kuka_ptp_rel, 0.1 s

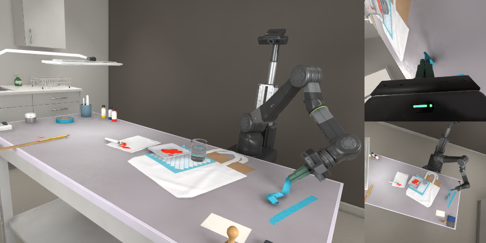R joints -58 54 74 -42 83 46, 499 339 53, 38 -66 -65, -33 57 -76, 2. Torso joints 453. Camera 1458 490 450, -79 -57 -23, -59 80 7

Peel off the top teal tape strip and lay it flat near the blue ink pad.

PTP_REL {A1 0.28, A2 -0.54, A3 0.10, A4 -0.85, A5 -0.36, A6 -1.09}
GRIP(0.0)
